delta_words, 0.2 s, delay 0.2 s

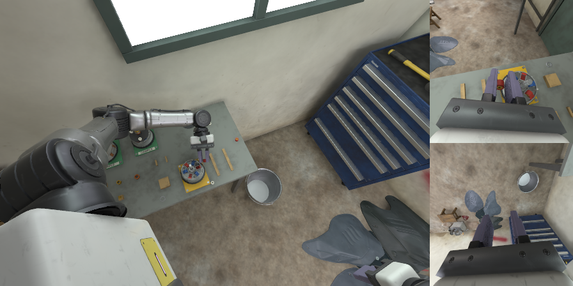R 329 471 -108, 0 100 1, -44 -1 90, 35. L -46 747 270, 9 53 -85, -99 10 -4, 17. Base. Head 54 65. Camera 899, 0 91 42, 100 0 0

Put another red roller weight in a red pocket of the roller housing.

R right 0 L left 22 down 9 near 3 tipnear 8 ccw 13 tipleft 7 close 2 B500500500
